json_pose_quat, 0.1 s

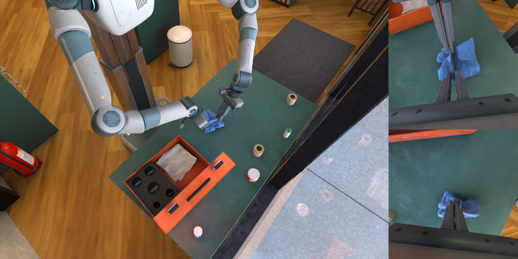R 546 -15 38, 13 39 -91, -95 31 0, 3. L 572 65 35, -13 -39 -91, -95 31 0, 12. Base. Camera 920 -534 1103, -33 37 -87, 76 65 -1
{"right": {"position": [0.546, -0.015, 0.038], "rotation": [0.168, -0.576, 0.791, 0.122], "gripper": 0.003}, "left": {"position": [0.572, 0.065, 0.035], "rotation": [0.171, 0.573, -0.792, 0.123], "gripper": 0.012}, "base": [0.000, 0.000, 0.000]}

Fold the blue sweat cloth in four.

{"right": {"position": [0.549, -0.017, 0.023], "rotation": [0.168, -0.576, 0.791, 0.121], "gripper": 0.000}, "left": {"position": [0.576, 0.065, 0.021], "rotation": [0.168, 0.574, -0.792, 0.123], "gripper": 0.006}}
